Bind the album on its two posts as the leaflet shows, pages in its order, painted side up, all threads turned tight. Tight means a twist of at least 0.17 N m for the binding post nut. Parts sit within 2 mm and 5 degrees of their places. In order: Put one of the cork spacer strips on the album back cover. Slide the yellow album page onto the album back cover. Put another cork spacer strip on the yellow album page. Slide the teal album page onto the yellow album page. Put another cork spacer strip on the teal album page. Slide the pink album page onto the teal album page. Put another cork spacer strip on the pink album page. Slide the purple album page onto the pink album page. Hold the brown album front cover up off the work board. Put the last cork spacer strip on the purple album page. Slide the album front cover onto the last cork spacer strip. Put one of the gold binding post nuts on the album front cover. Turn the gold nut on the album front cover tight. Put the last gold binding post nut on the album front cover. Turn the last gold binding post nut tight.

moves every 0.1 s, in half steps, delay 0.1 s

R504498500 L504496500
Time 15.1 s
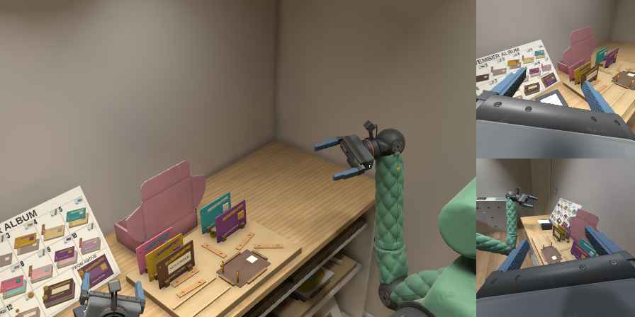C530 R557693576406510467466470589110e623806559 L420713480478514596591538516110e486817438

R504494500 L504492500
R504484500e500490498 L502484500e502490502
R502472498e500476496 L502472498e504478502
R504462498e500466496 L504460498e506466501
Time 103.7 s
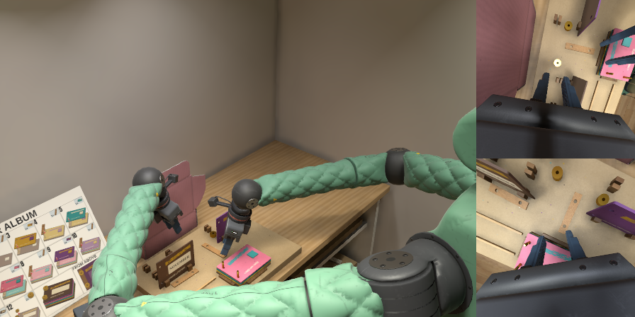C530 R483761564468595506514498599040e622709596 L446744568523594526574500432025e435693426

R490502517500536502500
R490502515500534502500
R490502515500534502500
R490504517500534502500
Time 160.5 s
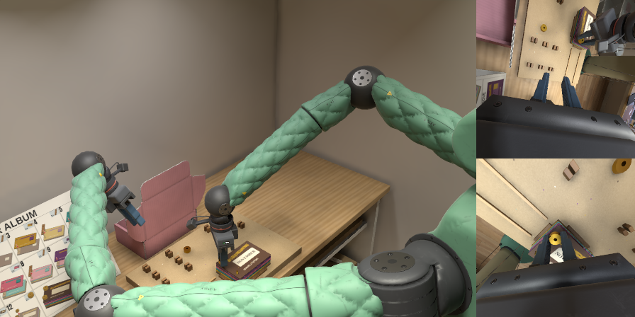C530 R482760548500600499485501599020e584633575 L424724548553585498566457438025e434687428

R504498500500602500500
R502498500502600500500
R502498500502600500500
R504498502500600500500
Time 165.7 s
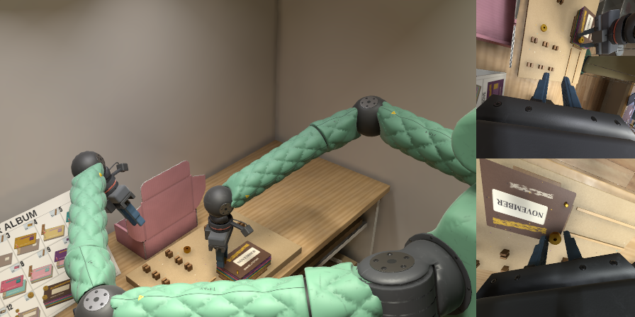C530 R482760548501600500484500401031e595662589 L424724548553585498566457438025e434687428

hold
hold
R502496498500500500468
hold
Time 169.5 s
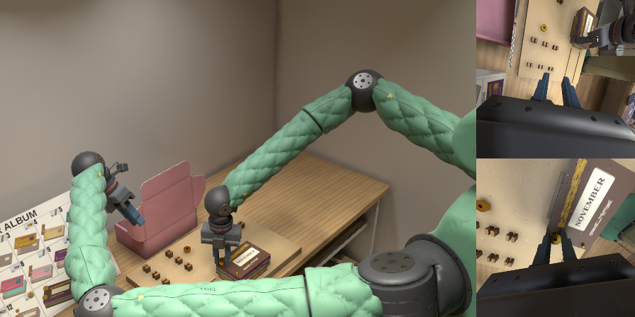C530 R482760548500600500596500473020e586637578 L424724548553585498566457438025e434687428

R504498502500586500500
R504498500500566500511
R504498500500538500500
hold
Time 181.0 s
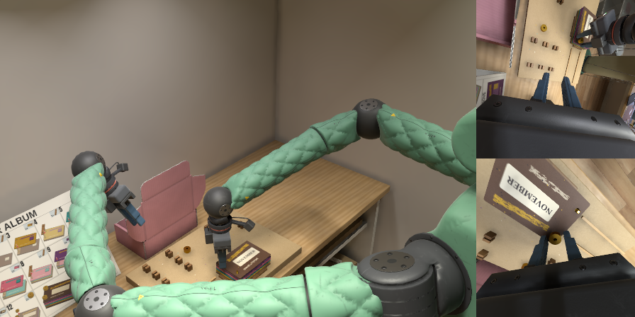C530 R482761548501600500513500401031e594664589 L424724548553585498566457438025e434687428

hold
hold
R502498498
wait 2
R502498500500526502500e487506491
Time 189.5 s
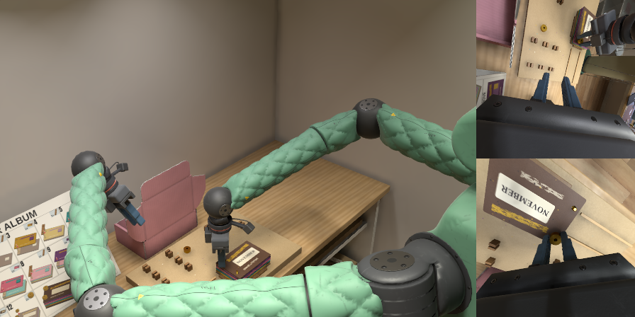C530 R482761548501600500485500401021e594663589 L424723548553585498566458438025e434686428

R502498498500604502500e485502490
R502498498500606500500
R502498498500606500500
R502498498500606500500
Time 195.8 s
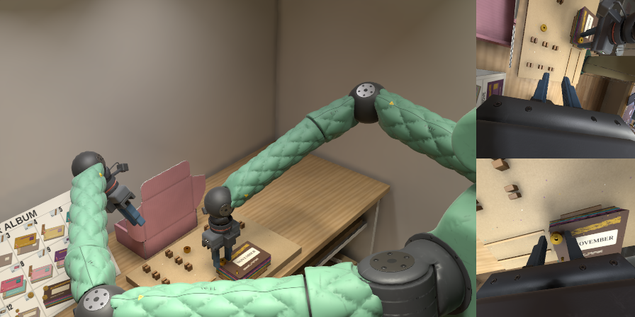C530 R482761548500600499555500584035e591650585 L424724548553585498566457438025e434686428

R504496500500394502500
R502494500500390502500
R502494498500390500500
R502496498500392500500e492530497
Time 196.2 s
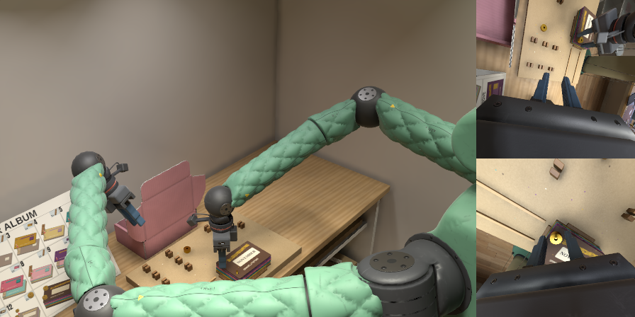C530 R482760548500600499476501597035e593655587 L424724548553585498566457438025e434686428

R504496500500392500500
R504494500500392500500
R504494500500390500500
R502494500500392500500
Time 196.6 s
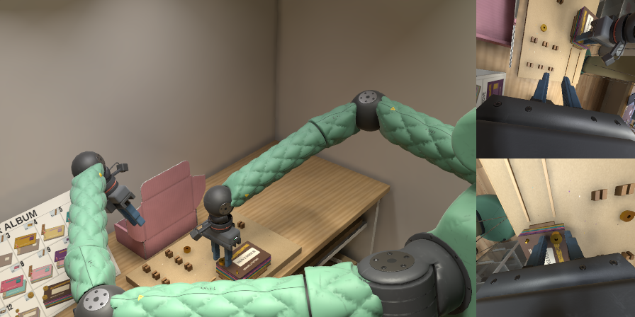C530 R482760548501600499418501557035e593657587 L424724548553585498566457438025e434686428

R502496500500396500500e491524495
R502496500500410502500
R502494498500432502500
R504494498500460500500
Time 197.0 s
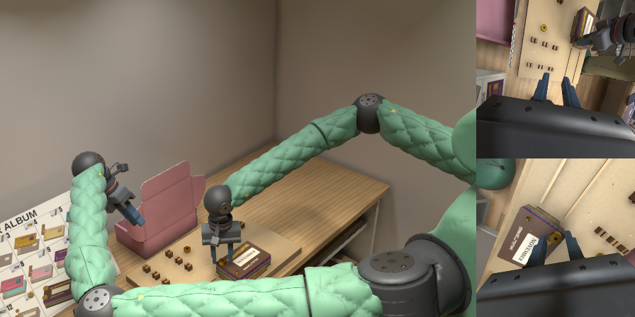C530 R482760548500600500401500485035e594659588 L424724548553585498566457438025e434687428

hold
R502498500500498500500
R502498500
hold
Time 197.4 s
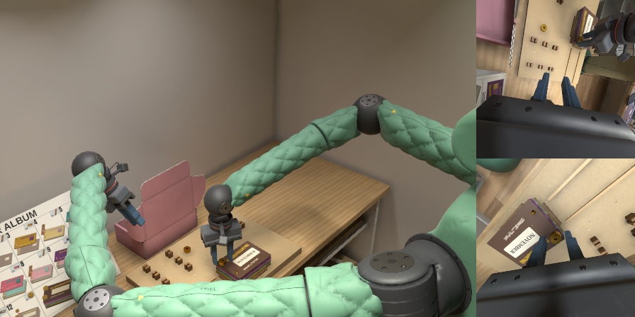C530 R482759548500600500406500467035e594660588 L424724548553585498566458438025e434687428

R504494500
R502484500
R498474502500498500500
R491474509500492500500
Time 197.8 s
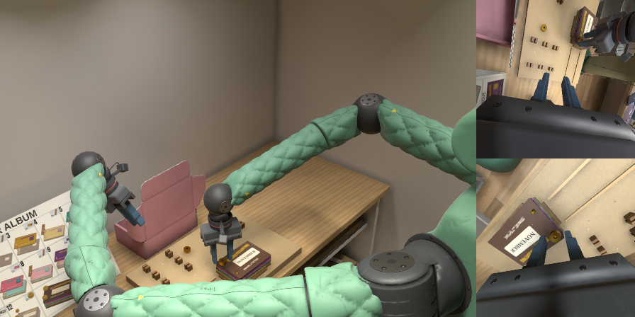C530 R482758548500600500406500467035e595659589 L424724548553585498566457438025e434687428

R482482518500484500504
R469494528500478500500
R459506535500472502500
R456512541500468502500
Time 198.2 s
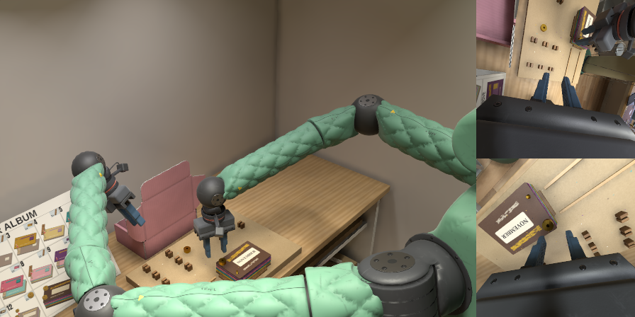C530 R476756553501600500411500455039e593660587 L424724548553585498566458438025e434687428

R454514543502466500500
R452514543502464500500
R452514543500464502500
R456512541500466502500
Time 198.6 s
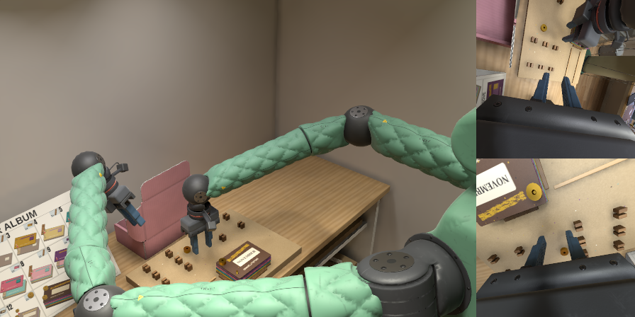C530 R465759562501600500426500433039e586666583 L424724548553585498566457438025e434687428

R458510539502468502500
R463510532502472502500
R471508527500478502500
R482504518500484502500
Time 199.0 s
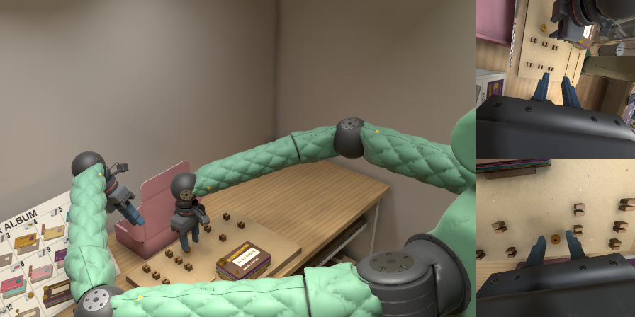C530 R456763571500600500443500418039e580672577 L424724548553585498566457438025e434687428

R489502511502490502500
hold
R500496500
R502496502500500500500
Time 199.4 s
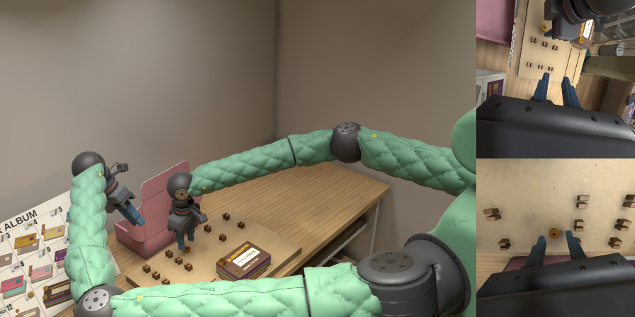C530 R453764573500600500449500414039e577675574 L424724548553585498566457438025e434687428

R504496500
R504498500
R502504502
R502514504
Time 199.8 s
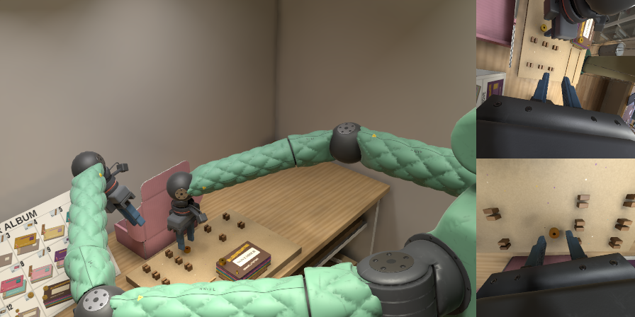C530 R453764573500600500449500414039e577675574 L424724548553585498566457438025e434687428

R503520506
R504522504
R504520500
R504516500
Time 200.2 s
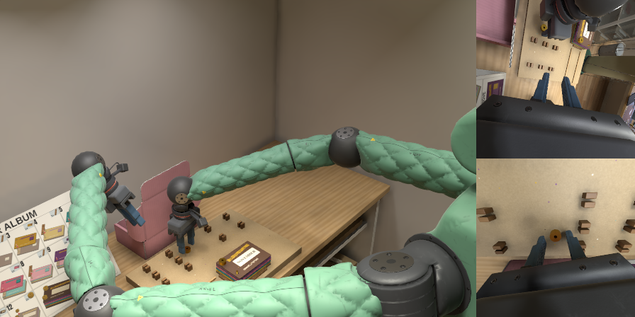C530 R453769574500600500449500414039e576678573 L424724548553585498566457438025e434687428

hold
R504498500500500500500
hold
hold
R502496498500500500460
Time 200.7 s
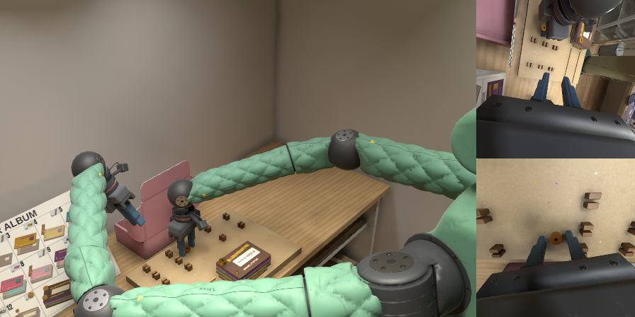C530 R453771574500600500449500414039e576679572 L424724548553585498566457438025e434687428

hold
hold
R504496500
hold
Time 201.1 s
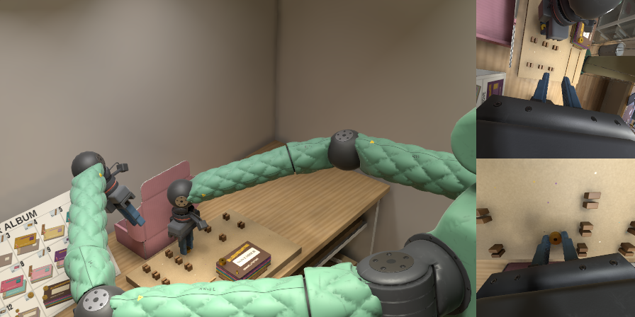C530 R453771574500600500449500414021e576680572 L424724548553585498566457438025e434687428

hold
hold
hold
R504480498
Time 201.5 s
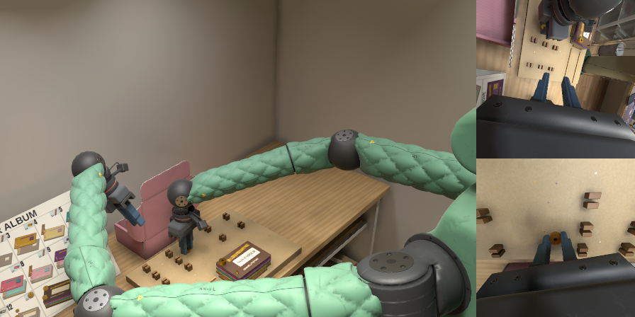C530 R453771574500600500449500414020e576680572 L424724548553585498566457438025e434687428

R508466495
R519456486e498480498
R533456470e511478511
R551458454e520476522
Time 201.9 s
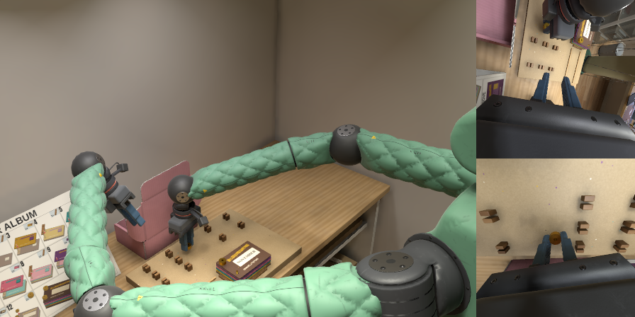C530 R455766573500600500449500414020e578675575 L424724548553585498566457438025e434686428

R566466441
R575462431
R577464427
R579462427
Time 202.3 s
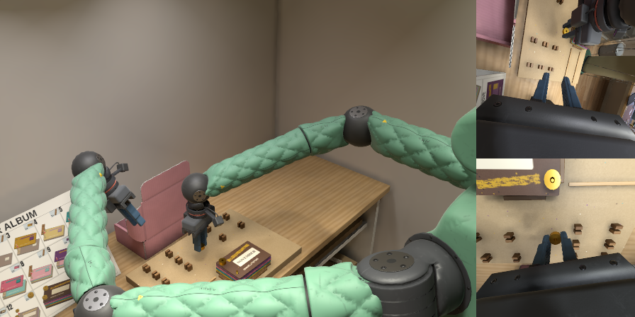C530 R467758561500600500449500414020e588665584 L424724548553585498566458438025e434686428

R575466430
R566472439
R556482446
R542502459500500500500
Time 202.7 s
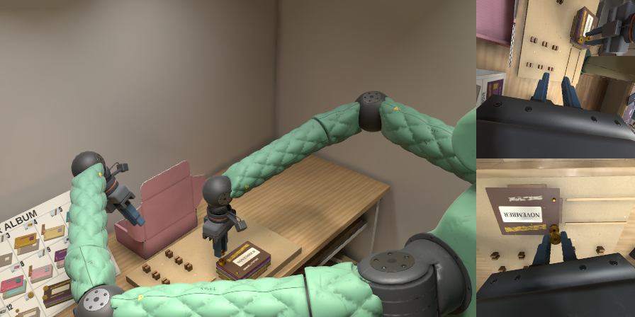C530 R483751546500600500449500414020e596657590 L424724548553585498566458438025e434686428

R529522473
R518528484e489524495
R507524493e487524493
R504512498e487522493
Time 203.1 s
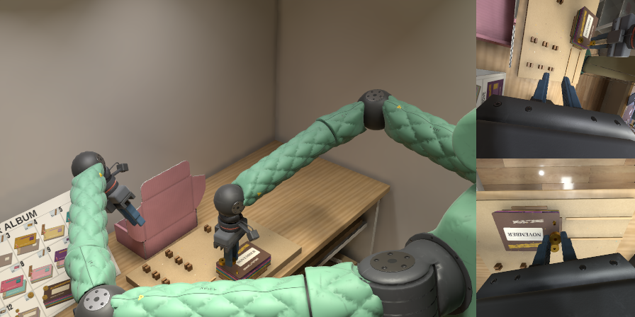C530 R489755540500600500449500414020e598658591 L424724548553585498566457438025e434686428

Re491514495
hold
hold
R502496500
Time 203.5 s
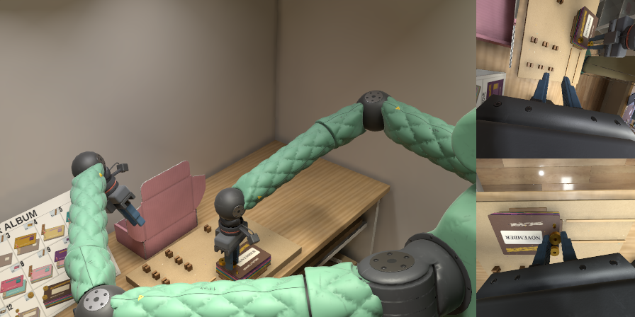C530 R490757540500600500449500414020e598658591 L424724548553585498566457438025e434687428

hold
hold
hold
R510498495
R515502490
